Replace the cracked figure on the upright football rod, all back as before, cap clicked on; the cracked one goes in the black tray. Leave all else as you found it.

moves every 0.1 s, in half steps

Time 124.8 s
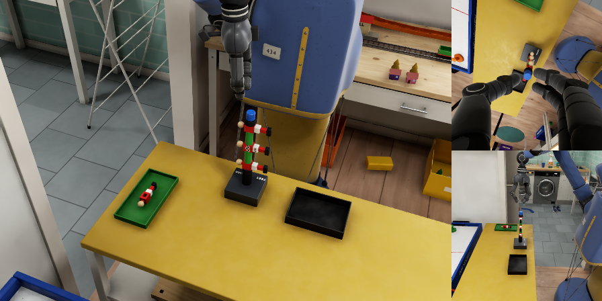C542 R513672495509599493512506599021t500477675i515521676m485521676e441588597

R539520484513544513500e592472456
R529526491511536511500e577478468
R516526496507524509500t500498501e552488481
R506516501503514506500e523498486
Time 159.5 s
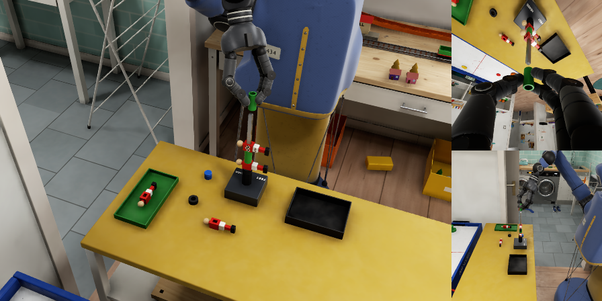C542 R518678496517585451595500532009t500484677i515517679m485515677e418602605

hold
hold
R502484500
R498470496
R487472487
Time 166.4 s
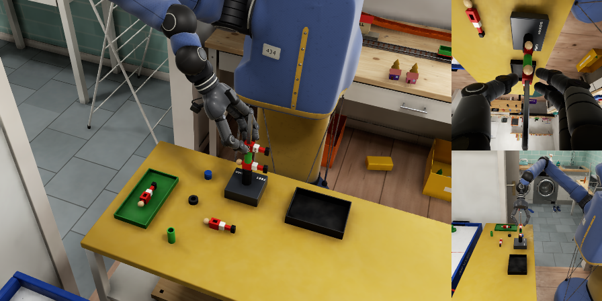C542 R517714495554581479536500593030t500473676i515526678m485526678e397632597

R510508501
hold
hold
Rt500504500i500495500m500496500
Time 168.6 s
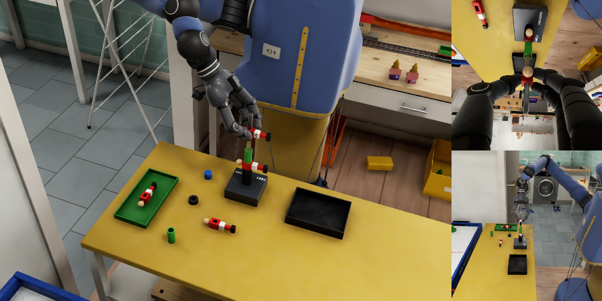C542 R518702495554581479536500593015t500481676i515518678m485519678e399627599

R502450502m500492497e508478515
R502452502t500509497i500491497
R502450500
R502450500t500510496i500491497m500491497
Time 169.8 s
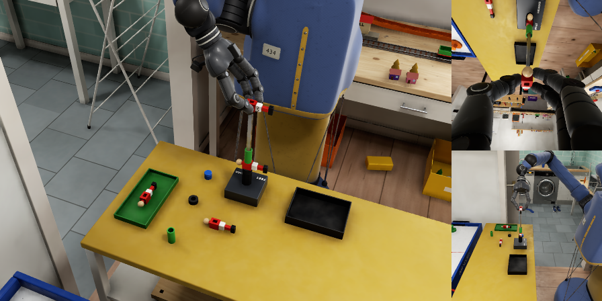C542 R518682495554581479536500593015t500481676i515518678m485519678e403618604

R508484499
R516470496
R535464486500500502500
R556470474502500504500
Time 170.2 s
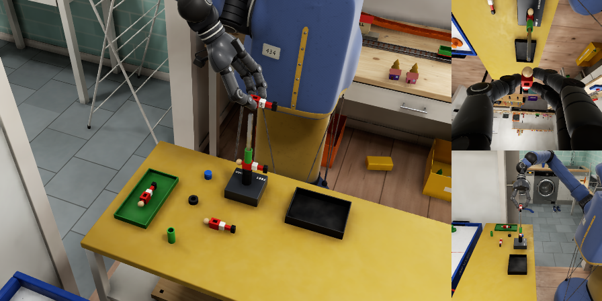C542 R521677494554582479536500593015t500481676i515518678m485519678e406615602

R577484464502500504500e557472444
R586502459500500504500e562476437
R586518459501500506500e561486431
R582534461501500506500e559496428
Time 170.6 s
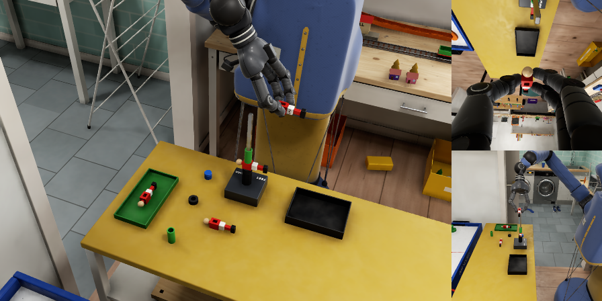C542 R538677485551584481536500593015t500481676i515518678m485519678e421609588

R577550464500500504500e555504430
R569560469500502504500
R559570472501502506500
R554578476501500506500
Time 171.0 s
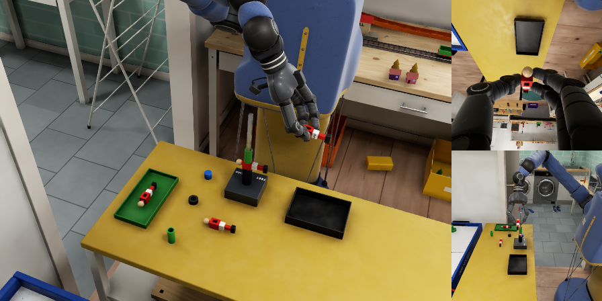C542 R553690477547586482536500593015t500481676i515518678m485519678e433610573

R546584479501500506500e538524442
R537586484501500506500e533526448
R531592489501500506500e529532449
R525594491501502506500e523536451
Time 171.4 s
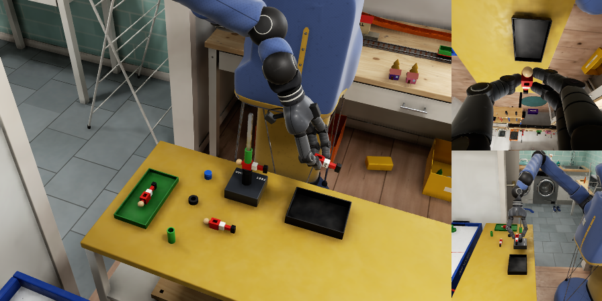C542 R562710473543589484536500593015t500481676i515518678m485519678e442616561

R519594494500502504500e519538454
R516592494500500504500e516540456
R510584497502500504500e512540463
R506574499e509538469
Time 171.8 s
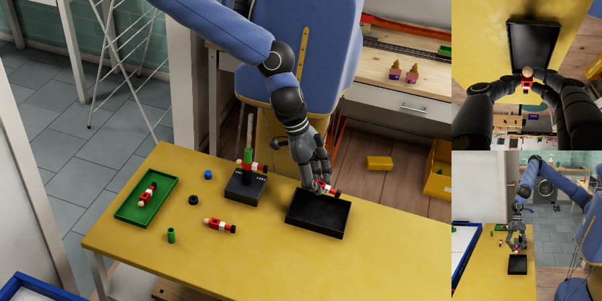C542 R565731472540590485536499593015t500481676i515518678m485519678e446624552

R504554502500500502500
R502534502
R502516502
hold
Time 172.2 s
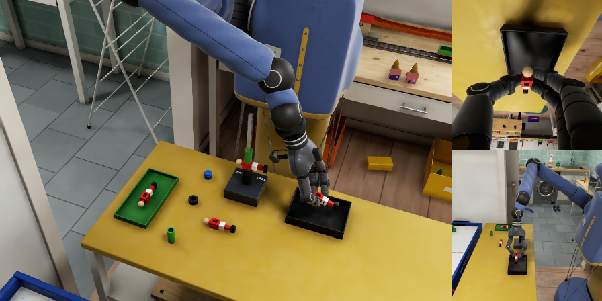C542 R565740472540591485536499593015t500481676i515518678m485519678e447628548

hold
R507510505
R509524509
R509530509
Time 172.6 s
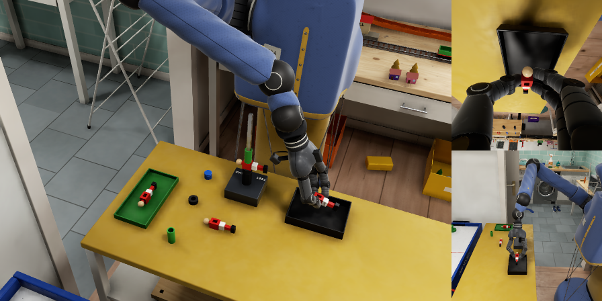C542 R566743472540591485536500593015t500481676i515518678m485519678e447630547

R507530507
R505532506
R502532504t500507498i500493498m500494498
R502524502t500502499i500498499m500498499e505514489
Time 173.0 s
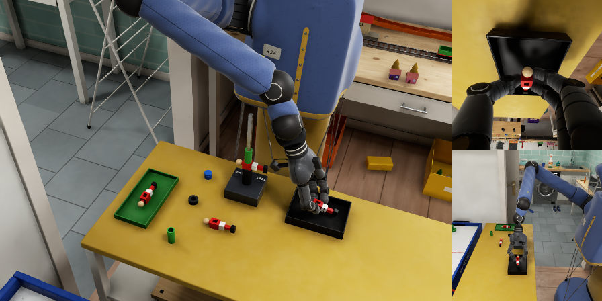C542 R566750473540591485536500593015t500481676i515518678m485519678e447634545

R504516502t500499500i500501500m500501500
R504506502t500498500i500502500m500502500
Rt500497500i500503500m500503500
Rt500496500i500504500m500504500
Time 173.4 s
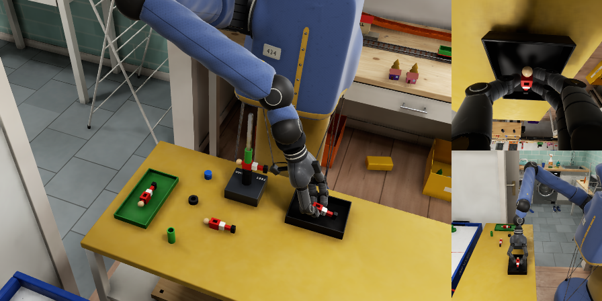C542 R566753473540591485536500593020t500478676i515520678m485521678e447635544

Rt500496500i500505500m500504500
Rt500497500m500503500
R502492502t500496500i500504500m500504500
R500474502
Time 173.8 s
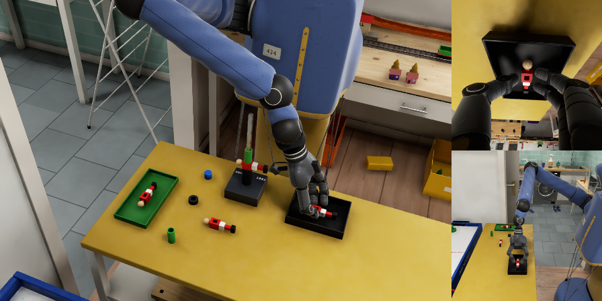C542 R566752473540591485536500593029t500474676i515525678m485525678e447634544

R496458502
R494444505
R494436505498498502500e496464524
R492428505498496504500e501456528
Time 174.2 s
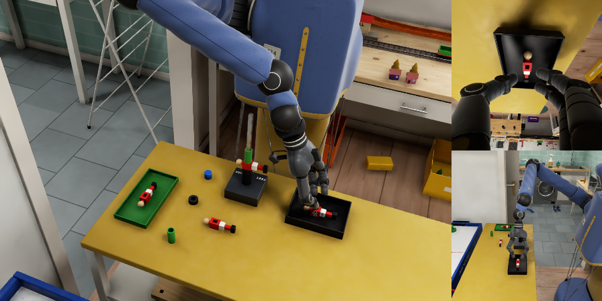C542 R565741474539591484536500593033t500471676i515527678m485527678e446628549

R490416505498492504500e503452534
R486406505497488506500e504446540
R483396506497484506500e506440544
R479396508497482508500
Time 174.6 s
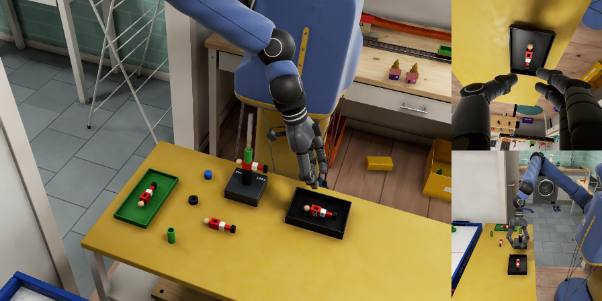C542 R561721475537592485527504596033t500471676i515527678m485527678e446615558

R475396507495480511500
R469398507495480511500
R461402508495478511500e512442555
R453404509495476511500e514442559
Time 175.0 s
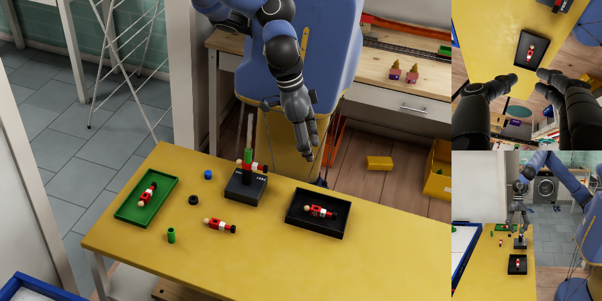C542 R553699477533594487511510599033t500471676i515527678m485527678e448602570

R447410509497476510500e514446557
R437420509497474510500
R425432510495472513500
R411450511495472513500
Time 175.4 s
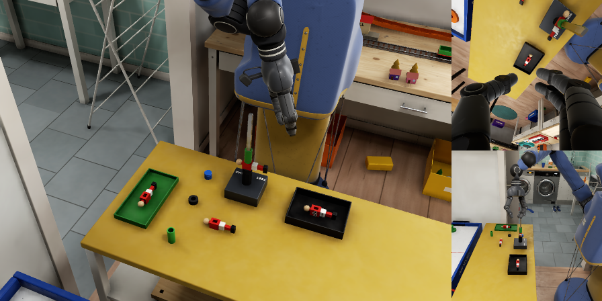C542 R538682479528596489490514599033t500471676i515527678m485527678e450591584

R403468512497472512500
R401488510497472512500e502474544
R402506508497472512500e495486533
R405522510497472512500e477504514
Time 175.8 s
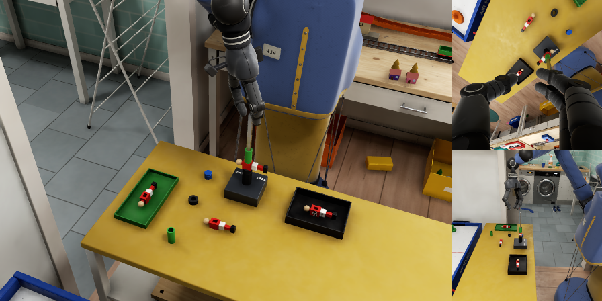C542 R516679481522597492468515593033t500471676i515527678m485527678e448585594

R404534508497470512500e464522498
R406544508499470512500e459530490
R412552507499472512500e460532486
R416558507499472512500e462530486
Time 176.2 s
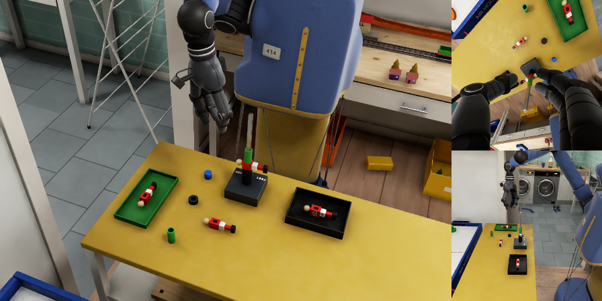C542 R495688482516599494447514584033t500471676i515527678m485527678e439591594

R418564506499470512500e460538482
R422566506499472512500e451550477
R424568506501474512500e456546480
R428570505501474510500e462540482
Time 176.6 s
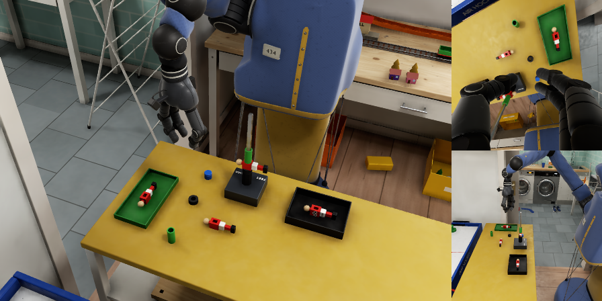C542 R476703483509599496429509570033t500471676i515527678m485527678e429600591

R432572505501474510500e458548482
R432576505501476508500e462546482
R432578505501480508500e462548484
R436578505501480508500e456560482
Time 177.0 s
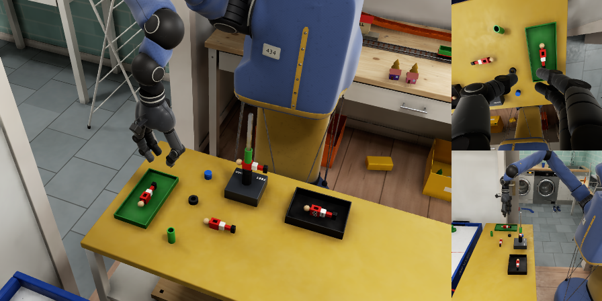C542 R460720484504600498417505556033t500471676i515527678m485527678e420609589

R442580504501482508500e462556482
R450572503501486506500
R462562504500488504500
R478548504500492504500e472546485
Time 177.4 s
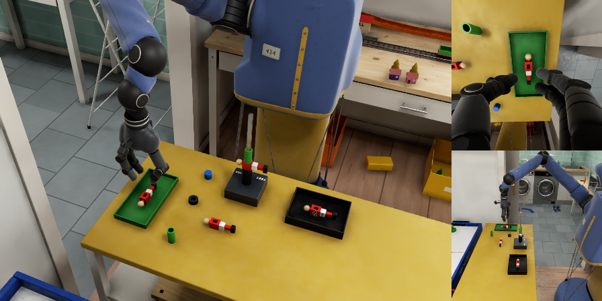C542 R448737484501600500411501546033t500471676i515527678m485527678e414619586

R490530501500496502500e473546487
R496512500e485528491
hold
hold
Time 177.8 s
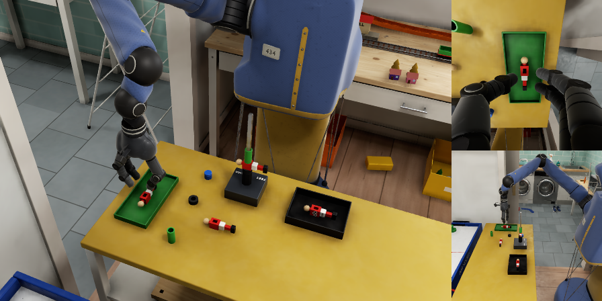C542 R446741484500600500410500544033t500471676i515527678m485527678e410625585

hold
R502498502
Rt500502500i500499500m500498500
R506508501500498500500i500498500
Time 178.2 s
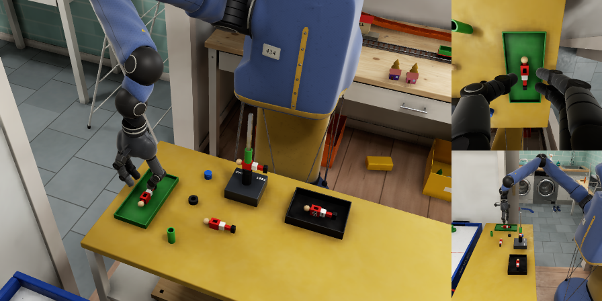C542 R446741484500600500410500544032t500472676i515527678m485527678e410625585

R512518501500496500500t500501500i500499500m500499500
R512528501t500502500i500497500m500498500
R508532501500498502500t500500501i500499500m500500501
R504536502i500501500
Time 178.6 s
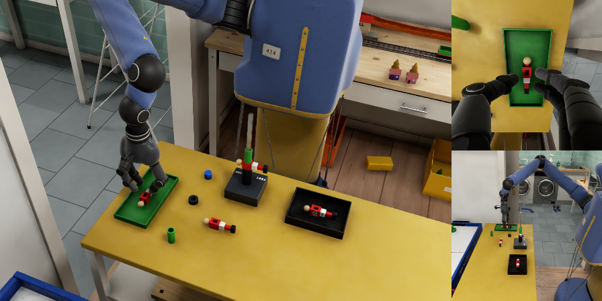C542 R448748484500600500409500542028t500474676i515524678m485525678e410627582

R502538502t500499500i500501500m500501500
R502530502
R502520502
R502508502
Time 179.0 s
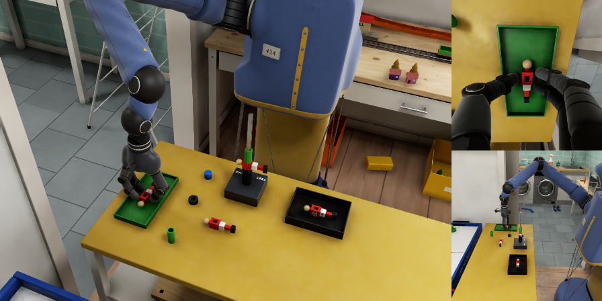C542 R448755484499600500409499542030t500473677i515525678m485526678e408631580

hold
hold
Rt500505500i500495500m500495500
hold
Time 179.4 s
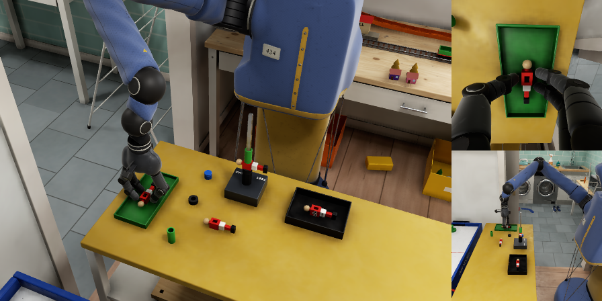C542 R448755484499600500409499542026t500475676i515523678m485524678e408632580

Rt500505500i500495500m500495500
Rt500505500i500495500m500495500
Rt500504499i500497499m500497499
Rt500501500i500498500m500499500
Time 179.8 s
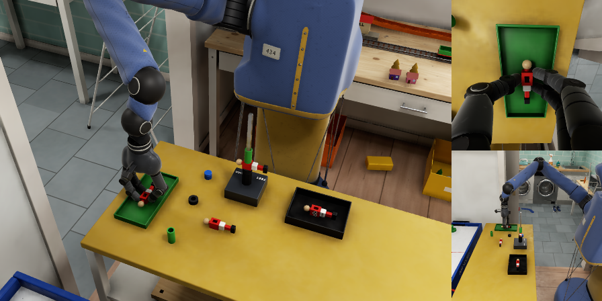C542 R448755484499600500409499542017t500480676i515519678m485519678e408632580

Rt500504499i500497499m500497499
Rt500509497i500492498m500493498
Rt500514494i500489496m500489496
Rt500511495i500490496m500491497
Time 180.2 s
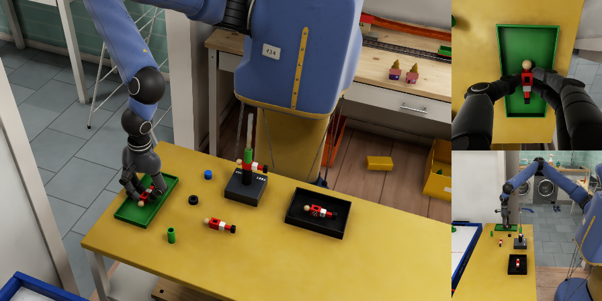C542 R448755484499600500409499542014t500482676i515518678m485518677e408632580

Rt500510496i500491497
Rt500509497m500493498
Ri500492497
hold
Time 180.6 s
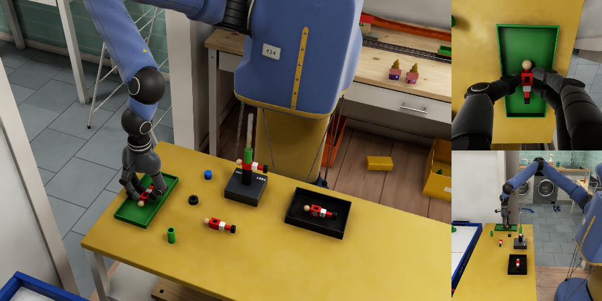C542 R448755484499600500409499542014t500481676i515518678m485518678e408632580

Rt500509497
R504492502t500508497i500493498m500494498
R504478502
R502460502
R502448502500504500500e507478511
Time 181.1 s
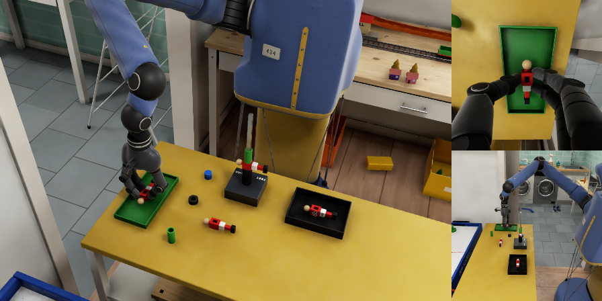C542 R448751484499600500409500542014t500481676i515518678m485518678e409630582

R506438501500510500500e511474511
R514420503500518500500t500507498e513468513
R524406504500524500500e517464512
R533400507500530500500e523462510
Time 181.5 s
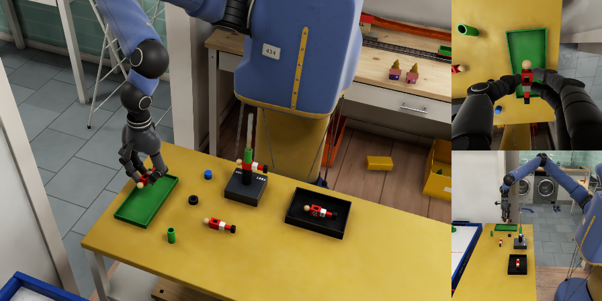C542 R450735485500600499415500553015t500481676i515518678m485518678e412622585

R541402506502534500500i500494498m500495498e529460507
R545406505500536500500e545442509
R549412507500536502500t500507498i500495498m500496499e547440511
R551420511500536502500t500506498e545448509
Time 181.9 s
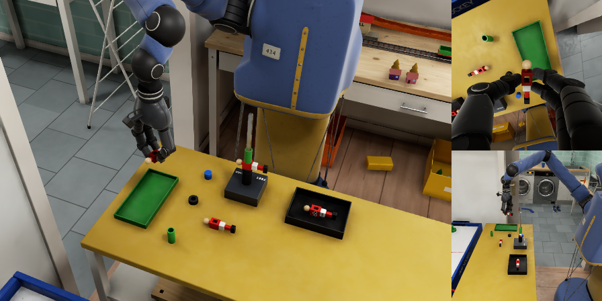C542 R460714486499600499432500574015t500481676i515518678m485518678e420609589

R551426509502536500500e549446511
R553430509502536500500e545456507
R557432510500536500500e541464506
R559436510500536500500t500505498i500495499m500496499e547458511
